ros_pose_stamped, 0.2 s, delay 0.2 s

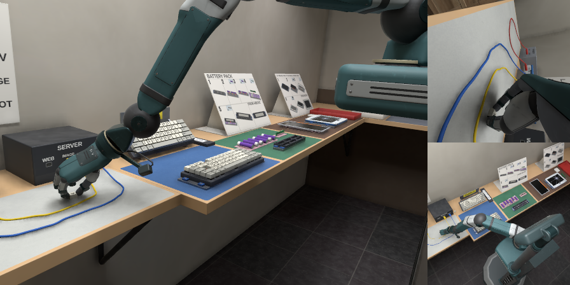R 608 428 834, 57 -13 -81, 22 98 0, 5, tips 15 32 125, 15 60 126, 6 44 74. Camera -23 775 1138, 56 -79 -25, -80 -59 6
pose: {position: {x: 0.6082, y: 0.4280, z: 0.8345}, orientation: {x: 0.106, y: 0.945, z: -0.033, w: 0.308}}
gripper: {position: 0.0046}
thumb: {thumb_x: 0.0146, thumb_y: 0.0325, thumb_z: 0.1247}
index: {index_x: 0.0154, index_y: 0.0602, index_z: 0.1261}
middle: {middle_x: 0.0064, middle_y: 0.0439, middle_z: 0.0740}

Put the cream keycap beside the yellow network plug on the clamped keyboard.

pose: {position: {x: 0.6097, y: 0.4283, z: 0.8346}, orientation: {x: 0.260, y: 0.953, z: -0.037, w: 0.150}}
gripper: {position: 0.0021}
thumb: {thumb_x: 0.0149, thumb_y: 0.0340, thumb_z: 0.1244}
index: {index_x: 0.0152, index_y: 0.0575, index_z: 0.1255}
middle: {middle_x: 0.0064, middle_y: 0.0439, middle_z: 0.0718}
